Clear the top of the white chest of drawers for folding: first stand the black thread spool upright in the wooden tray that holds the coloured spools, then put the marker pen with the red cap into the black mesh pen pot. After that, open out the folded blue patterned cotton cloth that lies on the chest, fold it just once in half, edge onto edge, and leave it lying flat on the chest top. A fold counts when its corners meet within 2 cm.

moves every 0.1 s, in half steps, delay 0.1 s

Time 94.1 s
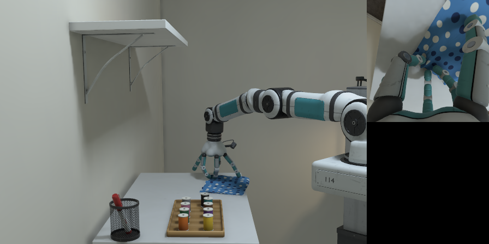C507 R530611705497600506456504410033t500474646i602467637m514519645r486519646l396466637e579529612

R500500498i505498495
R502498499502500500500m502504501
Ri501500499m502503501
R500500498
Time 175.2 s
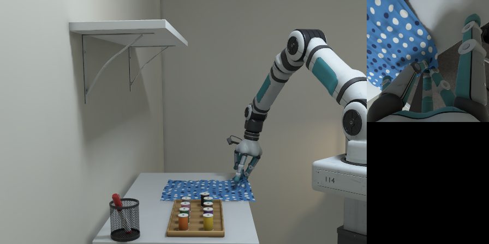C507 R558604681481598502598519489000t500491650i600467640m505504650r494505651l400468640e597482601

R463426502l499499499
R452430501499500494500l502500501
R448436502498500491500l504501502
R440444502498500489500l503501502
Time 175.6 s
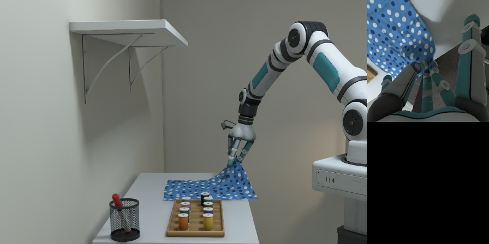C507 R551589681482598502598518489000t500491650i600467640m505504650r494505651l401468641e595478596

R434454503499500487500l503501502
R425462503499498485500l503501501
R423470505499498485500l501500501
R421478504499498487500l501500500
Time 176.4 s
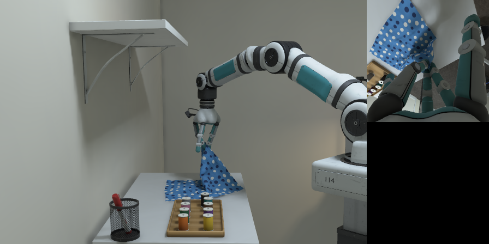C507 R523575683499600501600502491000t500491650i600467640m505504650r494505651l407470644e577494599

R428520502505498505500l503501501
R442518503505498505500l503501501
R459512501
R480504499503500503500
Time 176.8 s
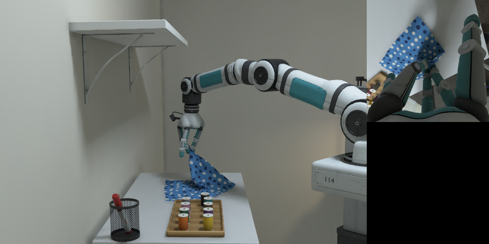C507 R505580684497600504600504492000t500491650i600467640m505504650r494505651l410470644e569507601

R494500499
hold
hold
hold
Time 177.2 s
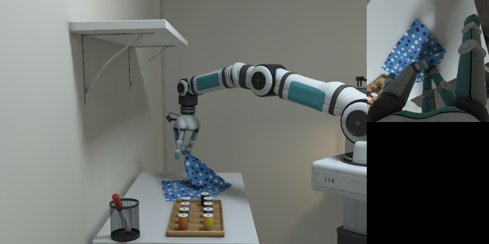C507 R502581685495600505600505492000t500491650i600467640m505504650r494505651l411471645e568510601

hold
hold
R503498497
hold
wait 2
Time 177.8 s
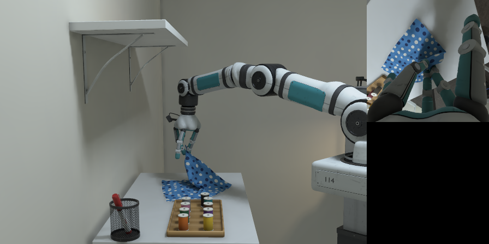C507 R503581685495600505600505492000t500491650i600467640m505504650r494505651l411471645e568509601

R499500498
R486512499504496501500
R471528499507494504500
R459540499509492506500
R453542499510490509500
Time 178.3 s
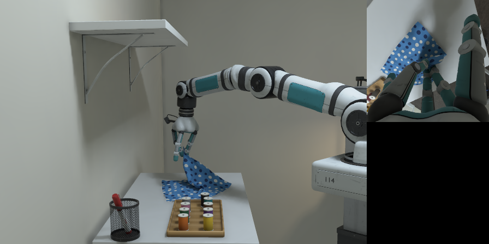C507 R500584685494600508600506495000t500491650i600467640m506504650r494505651l411471645e566512601

R451544499510490509500
R455546500511492507500
R463548500509492506500
R472546498507492506500
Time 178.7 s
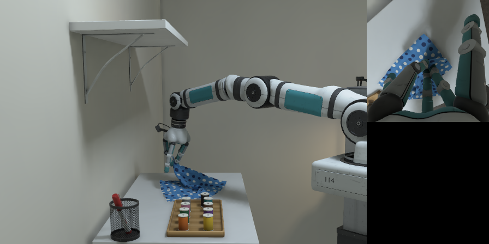C507 R489594686488598514599512502000t500491650i600467640m506504650r494505651l411471645e563520600

R482546496507492504500
R489544495507492504500
R491542496505492503500
R493534496503494503500
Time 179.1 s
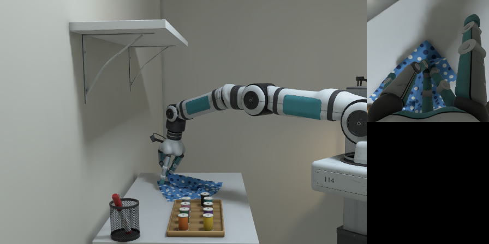C507 R484604686484597518599514508000t500491650i600467640m506504650r494505651l411471645e561524599

R495520495
R499504496
hold
R502500499
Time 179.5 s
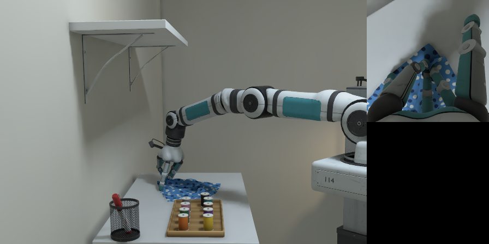C507 R483609685483597519598515511000t500491650i600467640m506504650r494505651l411471645e561527599

hold
hold
R499496496500510502500
R497492495499518504500
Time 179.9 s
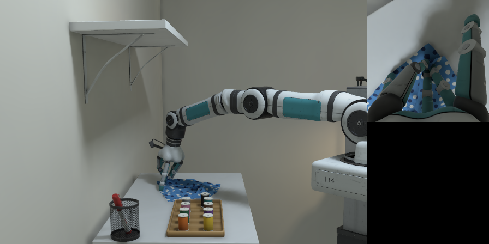C507 R483609685483597519598516511000t500491650i600467640m506504650r494505651l410470644e561527599

R491492494497524505500
R488494491497526505500
R486500489496526507500
R488498489498524508500
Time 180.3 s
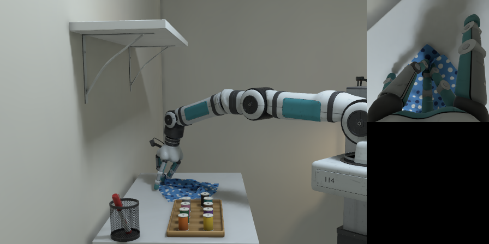C507 R481608685482597519598519495000t500491650i600467640m506504650r494505651l410471645e560528599

R492498492499518506500
R496498493499514504500
R499502496
hold
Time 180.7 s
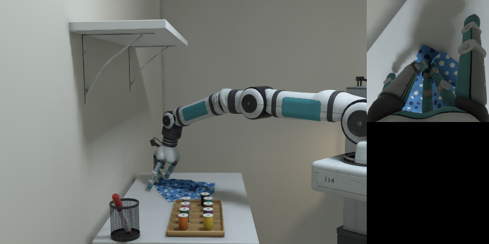C507 R479608683481596520595523480000t500491650i600467640m505504650r494505651l410471645e559527598

R500498498500500500500
hold
R503498497
hold
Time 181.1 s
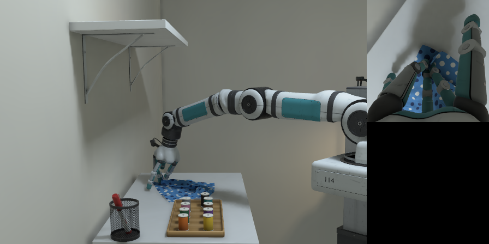C507 R478609683481596520595523479000t500491650i600467640m505504650r494505651l410471645e559528598

hold
R501498496500502500500
R500500498500504502500t500515490i502500499m490490493r510490493l496499498
R499500498500504502500t500502495i506498495m498500497r502500497l488496493
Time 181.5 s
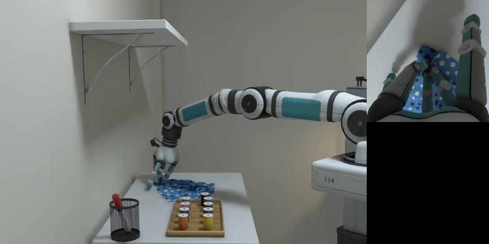C507 R478609683481596520595523479000t500491650i600467640m505504650r494505651l410471645e559527598

R497498497501506504500t500489499i509497493m505510498r495510498l482495489
R493498496503506505500t500489498m507513497r494512497l485495490
R488498497503508507500t500488499i507498494m507514497r493514498l489497492
R484500498503506505500t500495499m504508498r496508498l492497493
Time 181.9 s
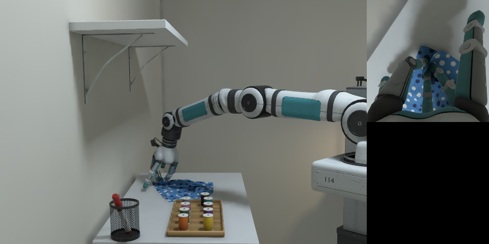C507 R477609683480596521594525475006t500487647i604466637m507506649r493507649l398467638e559526597

R484498500503506505500t500499499i504499497r498503499
R484498498503504507500t500501500i506498494
R484496498504504507500m500500501
R486494497503502505500i503499497
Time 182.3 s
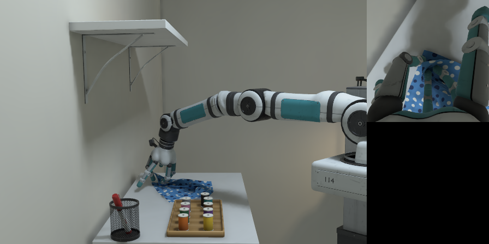C507 R474609684477594524591529472025t500479646i608465633m512517646r488517646l389464630e558528597

R491492496t500497500m502502500r498502500
R498486500t500494500m504504500r496505500
R502478499t500491500m506507500r494507500
R507462497500496498500
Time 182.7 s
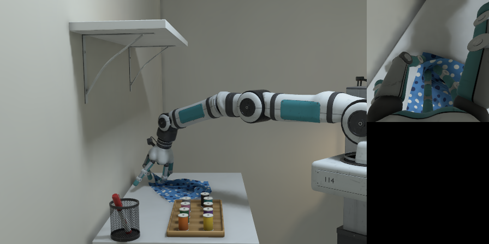C507 R471608683475594525590532471029t500477646i613464629m513518646r487518646l388463629e557530596

R512450494501488494500t500495500
R519444496500482492500t500498500m501502500
R523444497498480489500
R523454497498482489500r500501500
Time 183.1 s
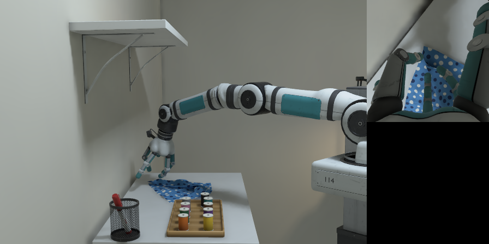C507 R473599683476594524593529478043t500470646i613464629m518524647r482524646l388463629e558523596

R518468494500486492500
R512484494
R505494497500498498500
R503500497
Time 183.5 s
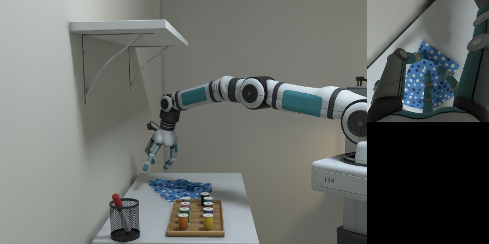C507 R476592683479596521596523488044t500470646i613464629m518524647r482524646l388463629e559519597

hold
hold
hold
hold
R516506493495500497500t500496500m502503500r498503500
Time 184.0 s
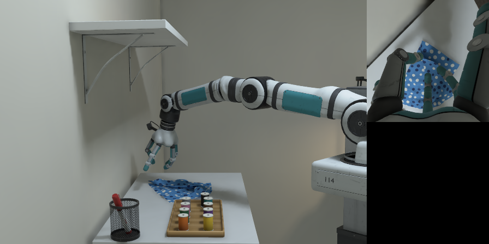C507 R477592683480596521597523488044t500470646i613464629m518524647r482524646l388463629e559519597

R534516487490500491500t500493500m504506500r496506500
R553524484485500486500t500493500m505506500r496506500
R564528480482500481500t500495500
R569534479480500481500r498502500
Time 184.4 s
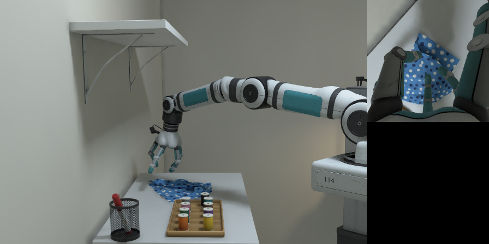C507 R483595681486598515598516487055t500464647i613464629m520528647r479529646l388463629e561519598

R565536478480500481500
R549536483485500486500m500501500
R529540488492500492500
R514540493
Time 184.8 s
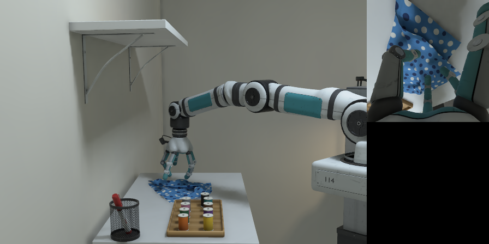C507 R496603677498600502599502485060t500462647i613464629m523530647r478530646l388463629e562522600

R505534497
R501526496
R500516498500500500500
R501508496
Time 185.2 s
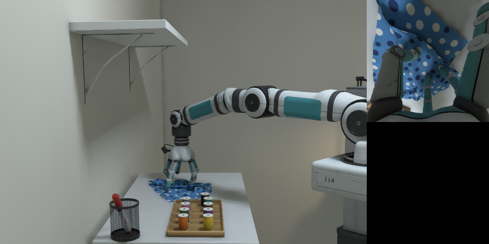C507 R497610677500600500599500485060t500462647i613464629m522531647r478531646l388463629e562527601

hold
hold
R513506499500504500500t500498500m502502500r499502501
R524506502500510500500t500497500r499503501
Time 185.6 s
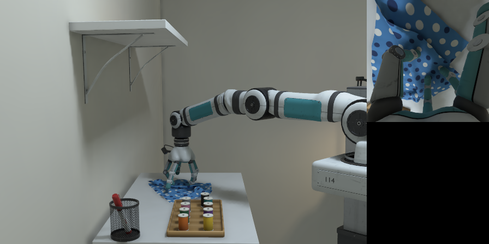C507 R497611677500600500599500485060t500462646i613464629m522531646r477530646l388463629e562528601

R534506502500512500500
R538506503500514500500m502503501r499504501
R540506503500514500500r498505501
R540506503500514500500t500499501m502503501
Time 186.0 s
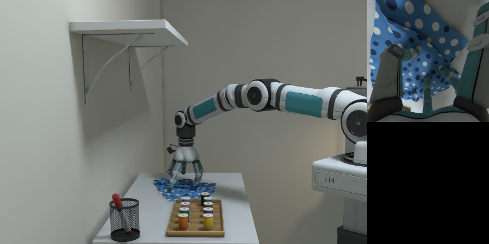C507 R503611678500600500597500478062t500460646i613464629m523531646r477530646l388463629e565520602

R538506503500514500500r498506502
R538506503500514500500
R540506503500514500500m502504502
R540506503500514500500t500499500m502504501
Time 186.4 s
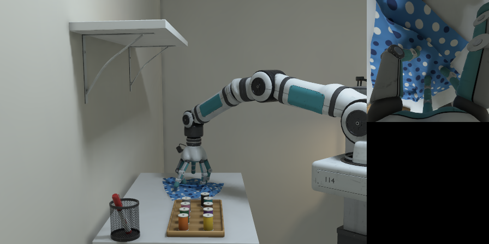C507 R509611679500600500595501469063t500460647i613464629m523531646r477531646l388463629e568514602

R538506503500514498500r499506501
R538506503500514498500r499506501
R538506503500514500500m502503501
R540506503500514500500t500499501r499505502
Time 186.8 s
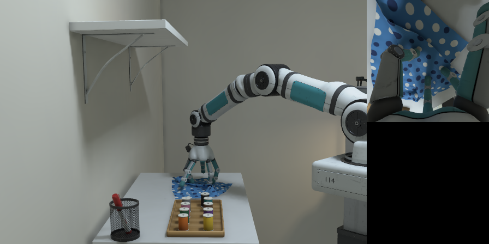C507 R518611681500600500591500458064t500460646i613464629m524533646r477532646l388463629e571509603

R540506503500514500500
R538506503500514500500
R538506503500512500500
R538506503500512500500
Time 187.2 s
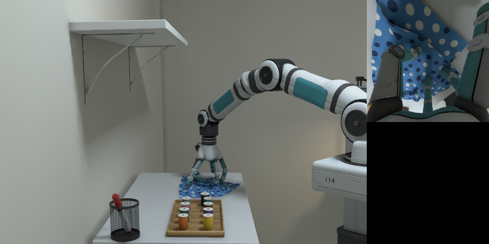C507 R524611682500600500587500450065t500460647i613464629m524533647r476533647l388463629e575505604

R540506503500514500500m501502501r499504501
R538506503500514500500
R538506503500514500500m501501501r499503501
R538506503500514498500m502501501
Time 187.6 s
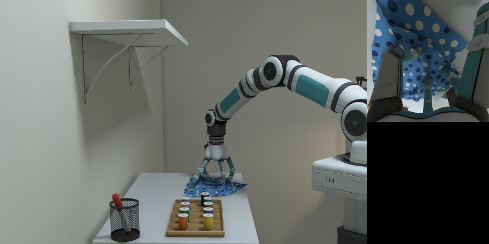C507 R533611684500600500581500441065t500460647i613464629m523533647r476533647l388463629e579502605

R534506502500512498500
R529506501500510500500t500499500
hold
R509506498r499502501
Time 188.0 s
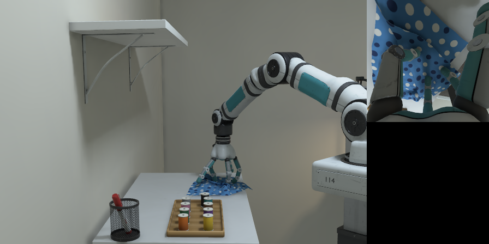C507 R539611685500600500576500435064t500460647i613464629m523533647r476533647l388463629e582500606

hold
Rt500498500
Rr500502501
hold
Rt500499500
R501506496t500498500m503502500r500503501
R499506496502498500500
R499506496502496500500m503503500
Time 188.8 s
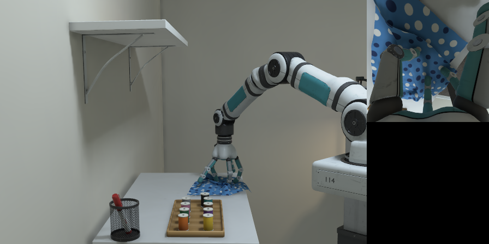C507 R540611685500600499575500434065t500459646i613464629m524533647r476533647l388463629e582500606

R499506496502494500500
R499506496t500501500r499503500
R499506496502496500500
R497506497500494500500t500499500
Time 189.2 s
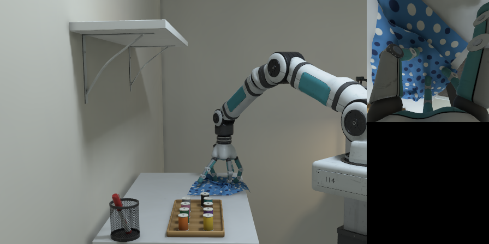C507 R540611685500600500577500436067t500458646i613464629m525534646r476533647l388463629e582500606

R497506495500494500500t500503499i499500501m498497499r502497499l501500501
R497506495502494500500t500508498i494502505m496493498r505492498l503501503
R497506495502494500500t500512496m493489497r507489497l505502505
Rt500510497i494502505l506502505
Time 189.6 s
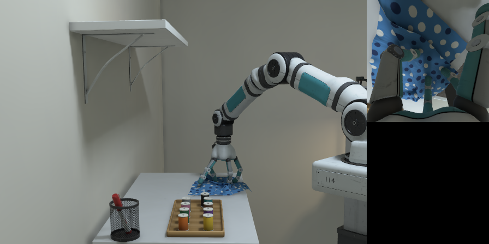C507 R539611685500600500580500440059t500463645i610464632m523532645r479530645l389464631e581501606

R497502497500496500500t500505499i494502505m496495499l506502505
R497500497500494500500t500500501i494502505m499499501r501499501l506502505
R497500497500494500500t500497502i494502504m501502502r499501502l506502505
R497500497502494500500t500496502i494502504r499502502l506502504
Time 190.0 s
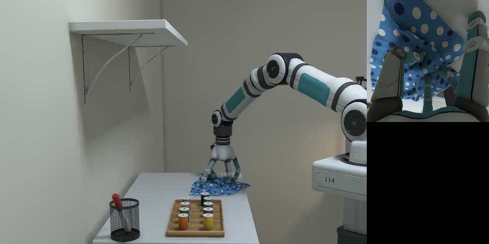C507 R538612685500600500582500443044t500470643i603467637m518525644r483524644l396466636e581501606

Rt500497502
R497502495500496500500t500497502i499500501l501500500
R497502497500494500500i503499498m502502501r498502501l498499498
R497502497500494500500i505498496l495499497
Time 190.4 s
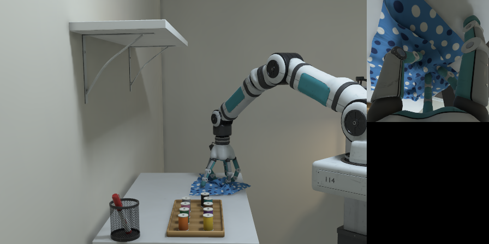C507 R538612685500600500584500446048t500468645i599468640m519527645r483525645l400467639e581501606

R497504495500496500500i506498495r498501501l494498496
R497504495500496500500i506498496m501501501l494498496
R497504495500494500500i505498496l496499497
R497504497500494500500i504499497r499501501l497499497
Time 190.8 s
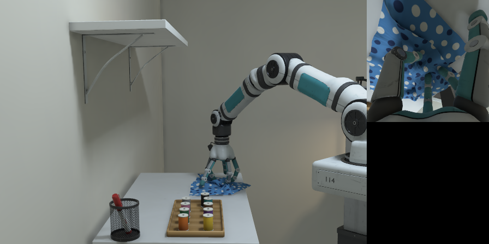C507 R537611685500600500586500449050t500467645i606465635m520528645r482526645l394465635e581501605

R497504497500496500500t500498501i503499497m501500501l497499498
R497504495500496500500
R497504495500494500500l498499498
R497504495
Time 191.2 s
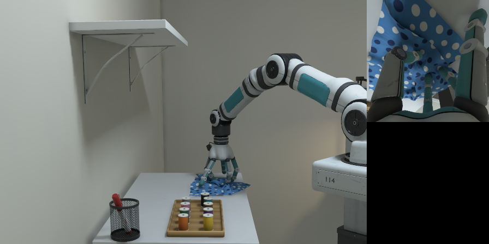C507 R537611685500600500588500452051t500467646i606465635m520529646r482526646l391464632e580502605

Ri505499496l499500499
hold
hold
R500498498
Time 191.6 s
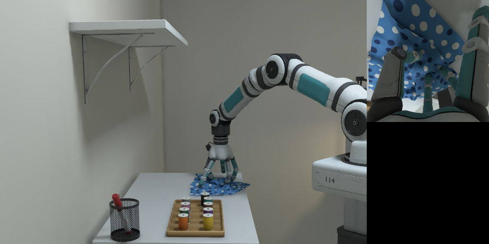C507 R536611685500600500588500453051t500467646i609465633m520529646r482526646l390464631e580502605

Ri501499499
hold
hold
hold
R500498498
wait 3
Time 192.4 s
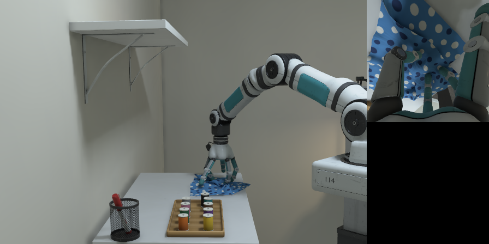C507 R536611685500600500588500453052t500466646i611464631m520529646r481526646l390464631e580502605

hold
Rt500496500i501500499m502502500r498503500l499500499
Rt500492500m504505500r495507500l498499498
Rt500491500m505507500r493509500
Rt500492500i502499498
Rt500496500i503499497
hold
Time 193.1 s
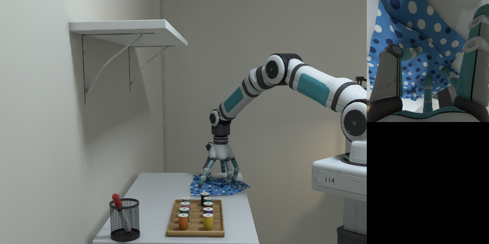C507 R536611685500600500588500453068t500457646i611464631m524534646r476534646l388463630e580501605

Ri501500498r499501501
Rr499501501
R499502496i502499498
R499504494t500497500m502503500r497504500
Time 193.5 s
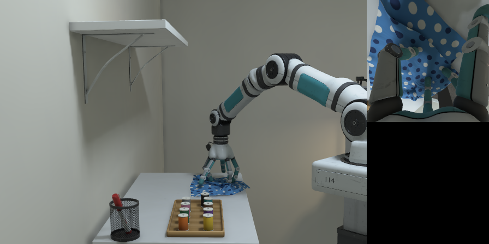C507 R536611685500600500588500453072t500456646i610464632m525535646r474535646l388463630e580501605

R499500494t500494500m505506500r494508500
R499490496t500490500i502500498m508510500r491512500
R499474498t500489500m508511500r490513500
R503460495501498502500t500493500m504506500r495507500
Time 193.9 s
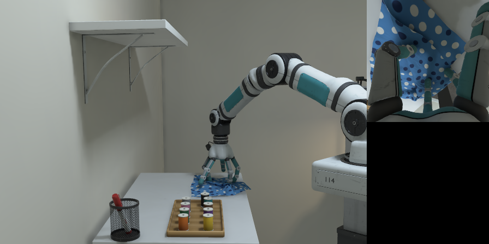C507 R536610685500600500588500453088t500449646i612463630m530542646r469543646l388463630e580501605

R517456490503492505500t500498500i502499498m501501500r500501500
R530462484504488509500r502497500
R542476479504484511500
R547490476505482514500i501500499
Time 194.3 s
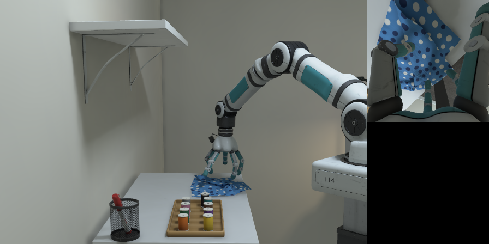C507 R539603683497600502590504457097t500444646i612464630m533545646r466546646l388463630e584492602

R547496476505482515500
R547498476505480515500
R549498476505480514500
R544500477505482514500
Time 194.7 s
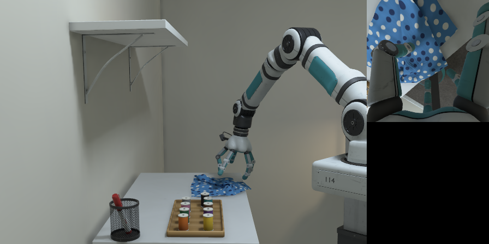C507 R549602679485599504594515471095t500445646i613464629m533545646r467545646l388463630e592482599

R535506481504486511500
R526514486502490509500
R512524491501494504500
R505524497
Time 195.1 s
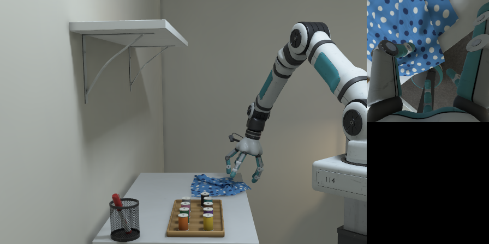C507 R557604675476597504595524482095t500445646i613464629m533545646r467545646l388463630e598478598

R499514498
hold
hold
hold
hold
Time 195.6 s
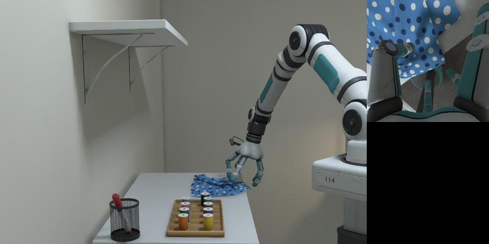C507 R557607675476597504595524482095t500445646i613464629m533545646r467545646l388463630e597480599

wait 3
R496500493498508501500t500497500m501502500r499502500
R493504488497514505500t500494500m503505500r497505500
R493508488499510506500t500491500m505508500r495508500
R494512492501504506500t500489500m507509500r493509500
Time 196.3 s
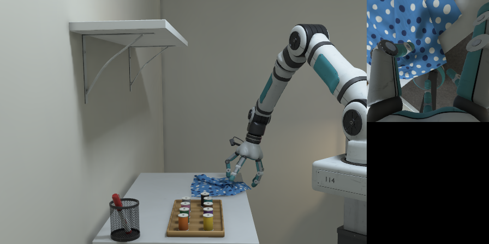C507 R556607674475597504594526477098t500442646i613464629m534546647r467546646l388463630e597480599

R495516495t500491500m506508500r494508500
R495518495501500504500
R495520495
R496522493501500502500
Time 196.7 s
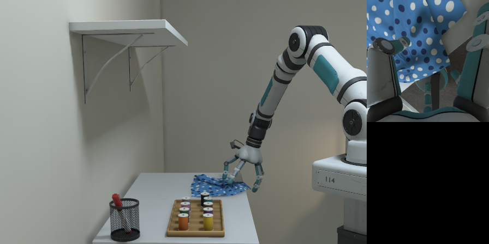C507 R555610674472596505593528476120t500432646i613464629m540555647r460555646l388463630e597481600

R495518495501500502500
R495514497501500504500
R495510497501500504500
R492508498501500504500
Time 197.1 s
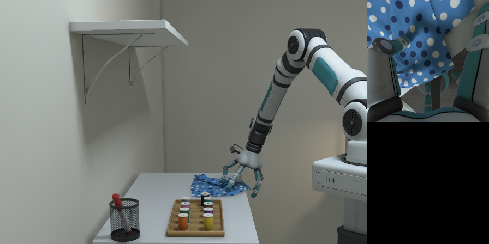C507 R554615673469595505592531476123t500431646i613464629m541556647r459556646l388463630e597483602

R490502498501500504500
R490498498503500505500t500502500m499498500r501498500
R492496498
R494498501501500502500t500505500m499499500
